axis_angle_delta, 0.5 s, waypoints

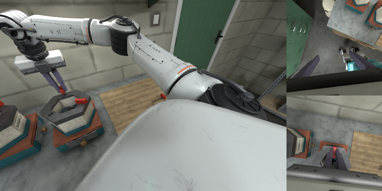R 628 -249 1044, 15 -9 -98, -51 -86 0, 13. L 348 311 1255, 0 0 -100, 0 -100 0, 128. Base. Head -62 41. Camera 110 -74 1351, 35 -66 -66, -88 -47 0

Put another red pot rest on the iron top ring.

right position: 0.1 -0.1 -0.3; rotation: 0.42 -0.89 0.18 0.2; gripper: 0.0
left position: 0.0 0.0 0.0; rotation: -0.90 0.25 0.36 0.1
